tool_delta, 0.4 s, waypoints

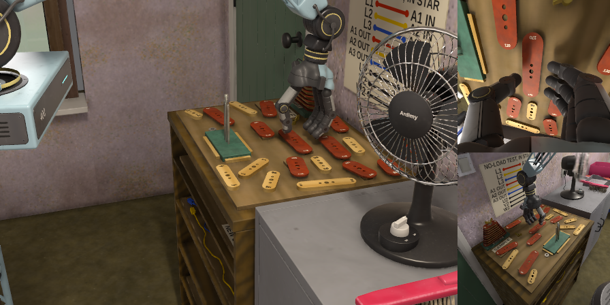R 182 578 1403, -17 98 -4, 94 18 30, 48, tips 0 -37 176, 30 34 179, 0 35 178, -30 35 178. Camera 642, -1 42 91, 100 1 0

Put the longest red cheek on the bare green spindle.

R524498506478500501501t500500500i500500500m500499500r500500500
